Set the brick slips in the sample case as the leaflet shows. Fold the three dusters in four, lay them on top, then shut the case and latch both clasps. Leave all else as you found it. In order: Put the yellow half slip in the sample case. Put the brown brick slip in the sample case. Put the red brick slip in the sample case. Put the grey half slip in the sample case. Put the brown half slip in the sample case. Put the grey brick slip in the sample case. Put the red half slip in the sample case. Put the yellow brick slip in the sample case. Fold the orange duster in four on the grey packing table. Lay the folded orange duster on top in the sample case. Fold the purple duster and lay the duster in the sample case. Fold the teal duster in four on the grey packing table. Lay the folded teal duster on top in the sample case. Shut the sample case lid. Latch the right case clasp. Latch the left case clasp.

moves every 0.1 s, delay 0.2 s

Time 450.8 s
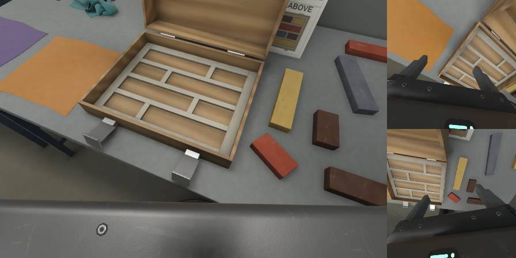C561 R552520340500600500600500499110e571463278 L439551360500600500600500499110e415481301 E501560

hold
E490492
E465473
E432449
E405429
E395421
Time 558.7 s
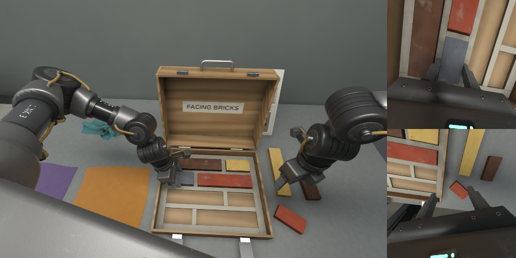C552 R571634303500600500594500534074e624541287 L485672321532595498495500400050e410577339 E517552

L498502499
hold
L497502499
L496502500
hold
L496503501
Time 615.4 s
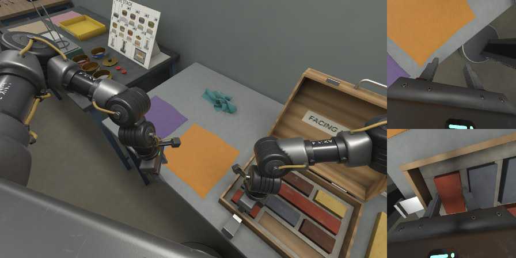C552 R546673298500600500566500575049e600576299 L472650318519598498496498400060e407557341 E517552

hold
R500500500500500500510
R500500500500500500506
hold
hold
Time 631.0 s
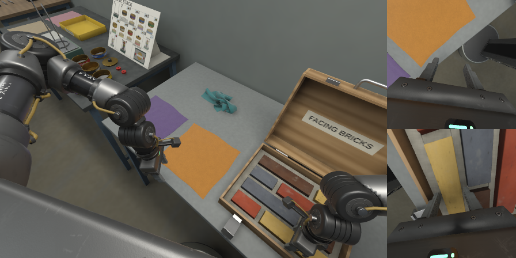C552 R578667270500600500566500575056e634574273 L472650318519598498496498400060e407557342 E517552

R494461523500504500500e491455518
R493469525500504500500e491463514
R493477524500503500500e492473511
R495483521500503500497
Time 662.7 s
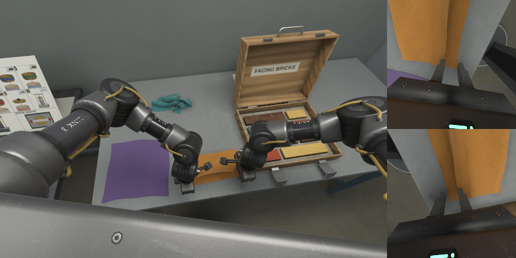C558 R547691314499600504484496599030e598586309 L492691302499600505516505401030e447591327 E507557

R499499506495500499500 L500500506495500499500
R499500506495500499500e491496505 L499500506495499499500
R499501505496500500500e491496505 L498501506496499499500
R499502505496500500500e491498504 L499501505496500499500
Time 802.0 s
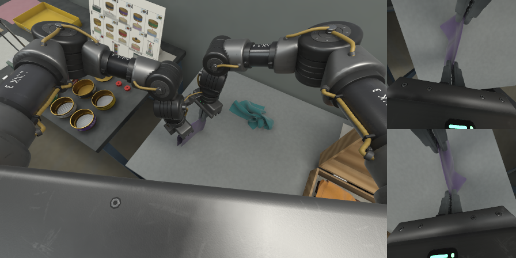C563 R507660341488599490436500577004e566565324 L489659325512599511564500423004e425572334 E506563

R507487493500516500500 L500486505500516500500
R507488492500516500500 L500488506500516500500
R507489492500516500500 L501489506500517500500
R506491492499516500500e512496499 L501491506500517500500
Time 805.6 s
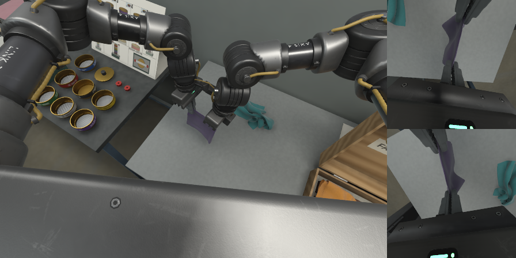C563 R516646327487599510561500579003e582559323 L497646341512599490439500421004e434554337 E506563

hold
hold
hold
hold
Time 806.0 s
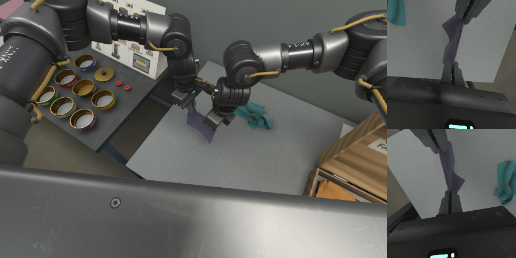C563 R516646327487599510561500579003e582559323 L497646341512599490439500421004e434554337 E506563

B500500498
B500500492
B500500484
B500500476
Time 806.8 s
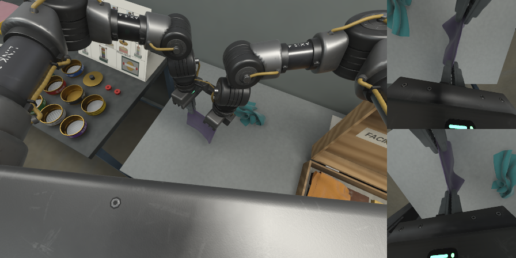C563 R516646327487599510561500579003e583559323 L497646341513599490439500421004e434554337 E506563

L501500500500501500500 B500500444
B500500439
R502500499 B500500434
B500500429
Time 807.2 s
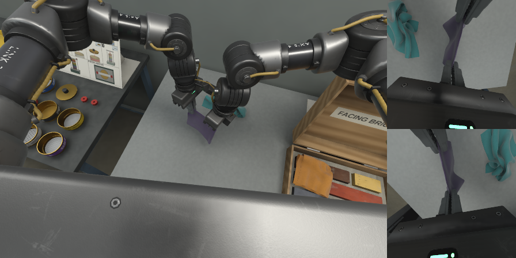C563 R517646327488599510562500579003e580559325 L498646341513599490438500421004e432554336 E506563

B500500425
L500499499 B500500422
B500500420
B500500418
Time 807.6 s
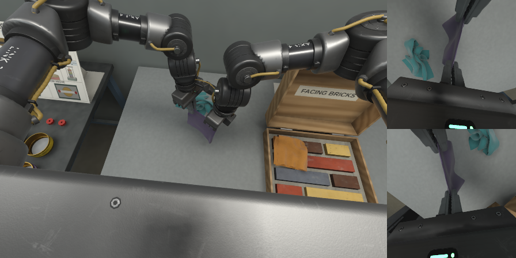C564 R517646327487599510562500579003e580559326 L498646341513599490438500422004e431554335 E506563

B500500416
B500500416
B500500415
B500500416
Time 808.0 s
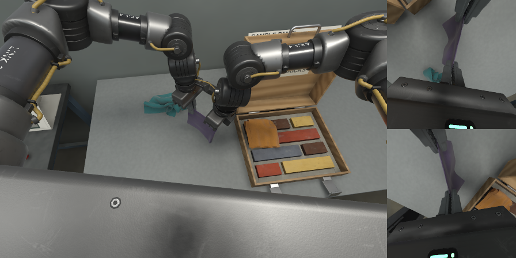C564 R517646327487599510562500579003e579559326 L498646341513599490438500422004e430554335 E506563

B500500417
B500500418
B500500422
B500500424
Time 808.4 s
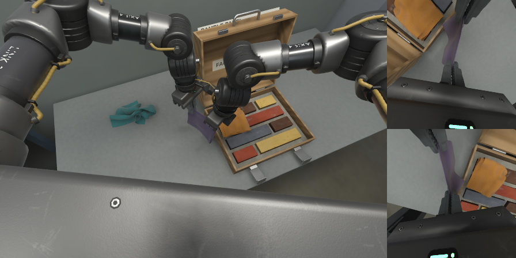C564 R517646327487599510562500579003e583559323 L498646341513599490438500422004e434554337 E506563

B500500429
B500500433
B500500437
B500500443
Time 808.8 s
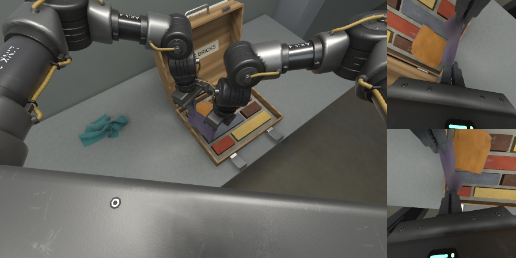C563 R517646327487599510562500579003e582559323 L498646341512599490438500422004e434554337 E506563

B500500448
B500500455
R499499500 B500500461
B500500468
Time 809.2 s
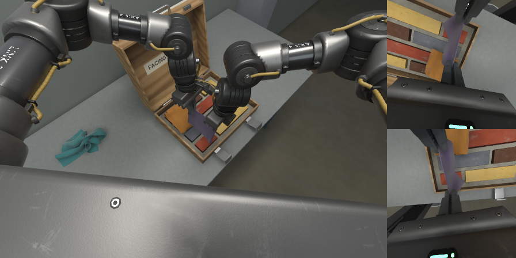C563 R517646327487599510562500579003e581559325 L498646341512599490438500422004e432554336 E506563

L498500500 B500500474
R499500500 B500500482
R499500500 L498500500 B500500490
hold
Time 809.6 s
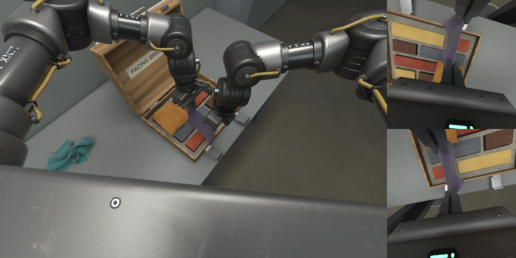C563 R516646327487599510562500579003e582559323 L498646341512599490438500422004e434554337 E506563

hold
hold
hold
hold
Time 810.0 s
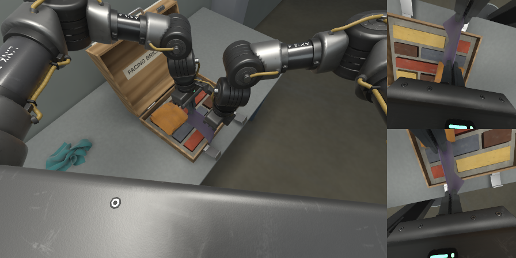C563 R516646327487599510562500579003e582559323 L497646341513599490438500422004e434554337 E506563

hold
hold
E500499
E500493
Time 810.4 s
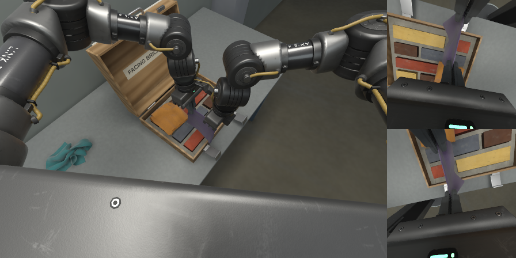C563 R516646327487599510562500579003e582559323 L497646341513599490438500422004e433554337 E506563

E500488
L501500500 E500488
hold
hold
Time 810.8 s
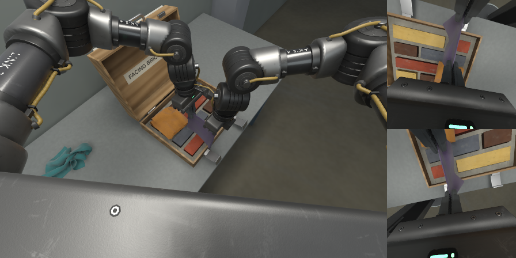C562 R516647326488599510562500579003e582560323 L497647341513599490438500422004e434554337 E506561

hold
hold
hold
hold
R501500503 L500500503
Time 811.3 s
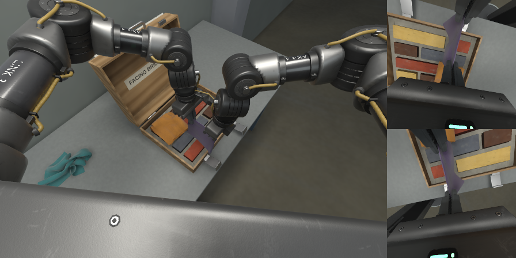C561 R516647326488599510562500579003e582560323 L498647340513599490438500422004e434555336 E506560

R501500507 L501500507
R502500511 L501500511
R503500514 L502500514
R504501519 L503501519
R505502521 L504502522500499500500
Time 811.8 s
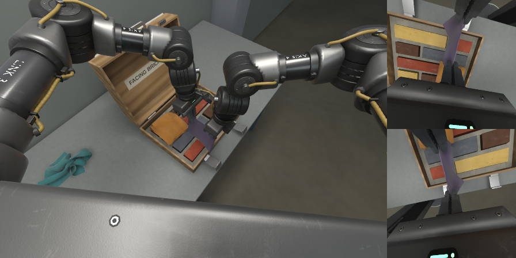C561 R517647328488599509562500579003e583560323 L498647343513599490438500422004e435555337 E506560

R506504522 L506503523
R507504522 L507504523
R508505522 L508505522501500500500
R510507521 L508506521
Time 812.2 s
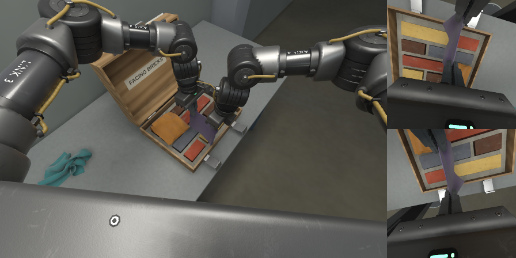C561 R519648337487599509562500579003e584560322 L499648351513599489439499421004e439555336 E506560

R511509519 L509508519
R510511517 L510511518
R508515513 L507514514
R504517507 L503516508
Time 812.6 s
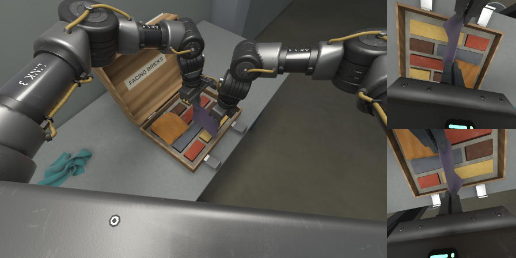C561 R522651346488599509562500579003e585561322 L503651360513599490439500421004e447557335 E506560

R497516497 L496516498
R490514488e493508500 L490514489
R486512483 L486511484
R485510482 L485510482
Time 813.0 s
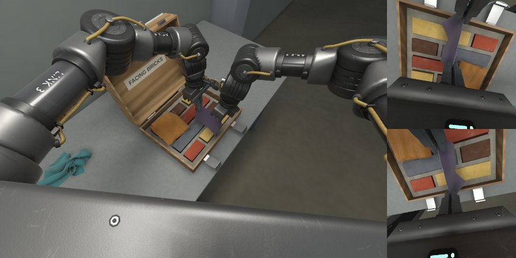C561 R523657349487599509562500579003e584565321 L504657363513599490439500421004e452562334 E506560

R487510482 L486510482
R488510482 L487510483
R488511483 L487510483
R487511483 L487511483e483504500
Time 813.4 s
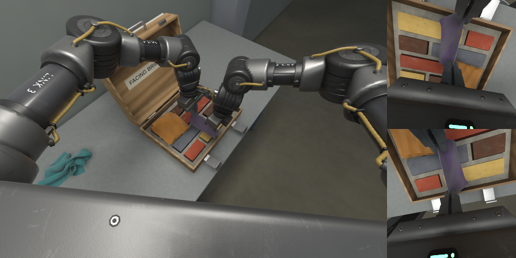C561 R519661343488599510562500579003e581569321 L500661357513599491439500421004e444564335 E506560

R487512483 L486512484
R487512484 L487512484
R488512485 L488512485
R491511488 L490511488
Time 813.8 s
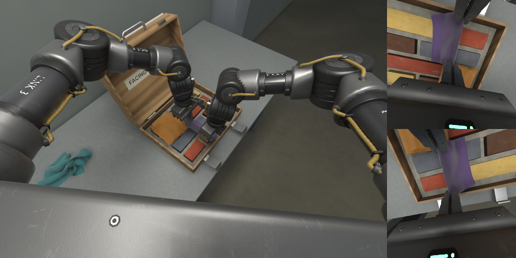C561 R513666335488599510562500579003e577574321 L494666350513599490439500421004e436567335 E506560

R493510490 L492510490
R494508491 L494508492
R496505494 L495506494
R497504495 L496504496
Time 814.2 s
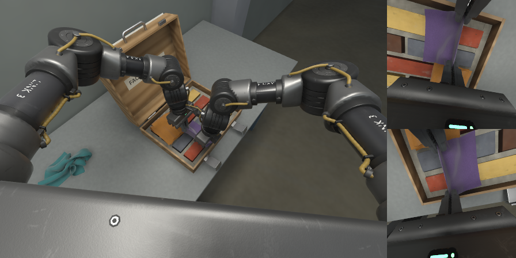C561 R509671330488599510562500579003e573578320 L490671344513599490439500421004e432570334 E506560

L498502498
hold
L500500500
hold
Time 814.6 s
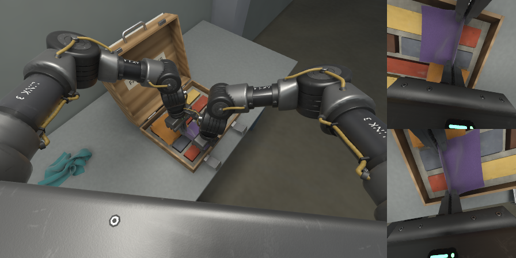C561 R507673328487599510562500579004e572580319 L488673343513599490439500421004e430571334 E506560

hold
R499501498 L498501499
R497503497 L497502497
R495505495 L495504495
R494505494e494502500 L494505494
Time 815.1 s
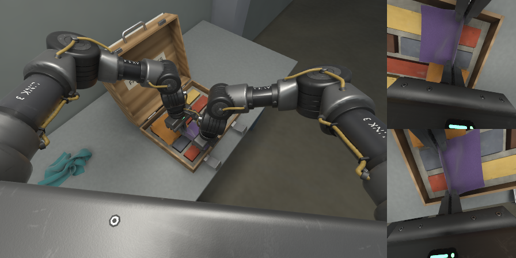C561 R507673328487599510562500579004e572580319 L488673342513599490439500421004e430571334 E506560

R494505493e494502500 L494506493
R494505493e494503499 L494506494
R494506493 L494506494
R494506493 L494506493
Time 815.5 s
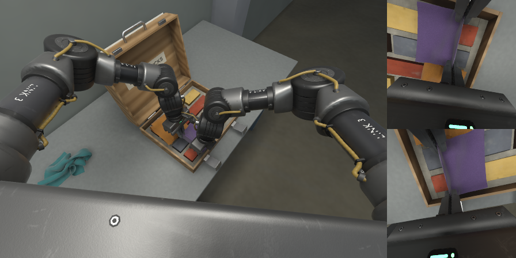C561 R505675325488599510562500579004e570581319 L486675340513599490439500421004e428573333 E506560

R494507492 L494506493
R494506493 L494506493
R494506493 L493506493
R494505493500499500518 L493505493500500500518
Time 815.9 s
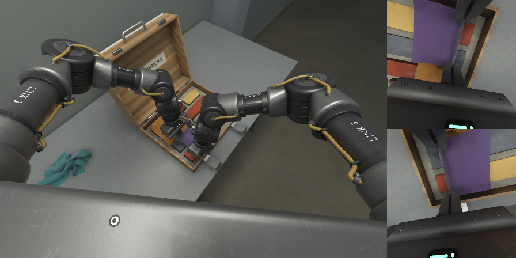C561 R502678322488599510562500579004e567584318 L483678337513599490439500421004e425575332 E506560

R494504492 L494503493
R494502492500500500531 L494502492500500500536
R495501493 L495501492
R496500495 L496501494
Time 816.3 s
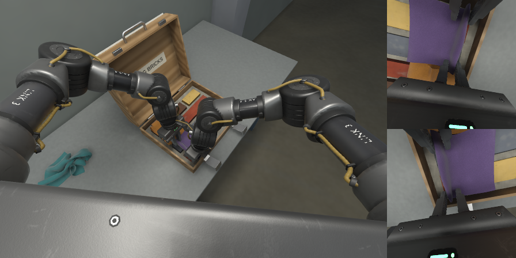C561 R500680319488599509561500579028e565586317 L481680334513599490439500421024e422576331 E506560

hold
hold
hold
hold
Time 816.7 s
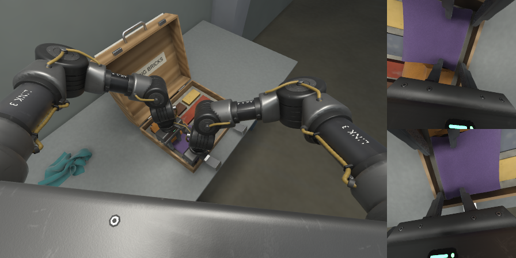C561 R499680318488599510561500579040e563587317 L479680332513599490439500421040e421577331 E506560

hold
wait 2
R500494500 L500494500
R500488500 L500488500
R500480500 L500480500
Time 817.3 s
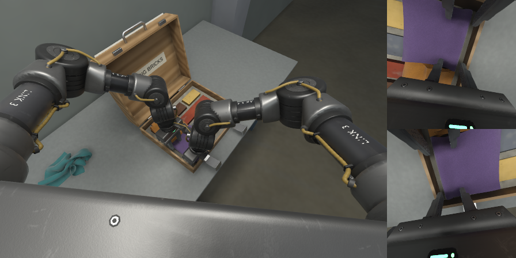C561 R499680318488599509561500579040e563587317 L479680332513599490439500421040e421577331 E506560

R502475501500500500497 L500475500500500500497
R505469503500499499500e505477509 L502469503500498501500e500476506
R511467507500498498500e507472510 L504467504501496502494
R519471512499496497494 L506470507502492503500
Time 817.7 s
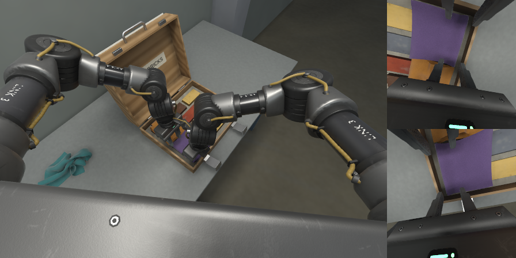C561 R499671318487599510561500579039e564582319 L479671332513599491439500421037e419572332 E506560

R526478515499494495487 L507478508503488505494
R529485516499493494500 L508485509504486505500
R528490516498493495496e513478504 L508489509504486505495
R526494514498494495500e511480503 L505493508504487504500
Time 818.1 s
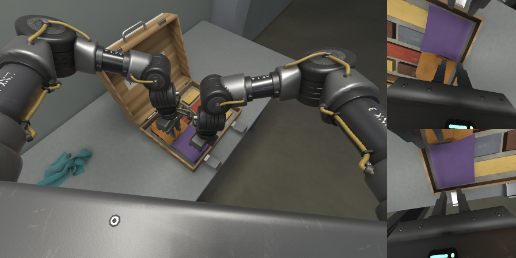C561 R506661322491599509557498582024e569572322 L481661335509599495448500415025e421563334 E506560

R523495513499495495496 L505496506504488504497
R519497510499496496500 L503498505503490503500
R515499509499496497500 L504499505503492502500
R511500507499497498500 L503499504502494501500
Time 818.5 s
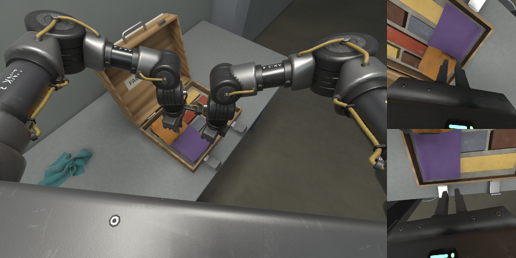C561 R517658329498600506548496587016e573565323 L484658339503600502467503406017e427561335 E506560

R508500505 L502500502501496501500
R505499502500499499500 L500500501501498501500
L500500500501499500497
R500500500 L500499500500500500497
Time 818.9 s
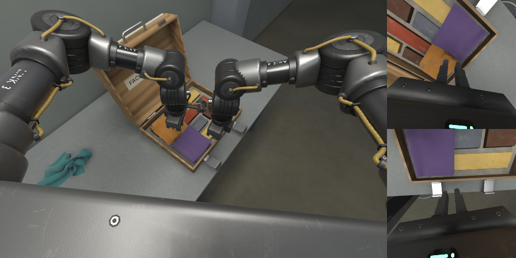C561 R522658331500600505545496589016e576563323 L485658340501600505474505404017e430562335 E506560

hold
hold
hold
hold
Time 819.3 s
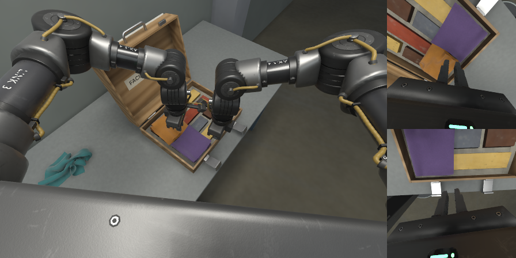C561 R522658332501600505545495589016e576563323 L485657340501600505474505403014e430561336 E506560

L500500499
hold
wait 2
R499500500 B500500501
B500500507
